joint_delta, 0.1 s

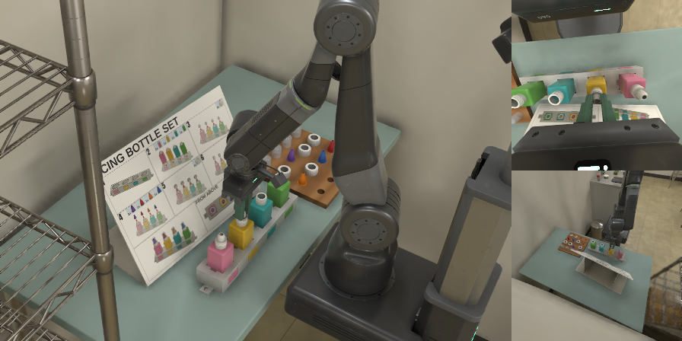R joints -19 21 124 0 34 20, 339 29 137, 0 0 -100, 1 100 0, 15. Torso joints 487. Base. Camera -210 1024 1242, 35 -67 -65, -86 -51 6

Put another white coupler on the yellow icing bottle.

R500505502500493500485 B500500500
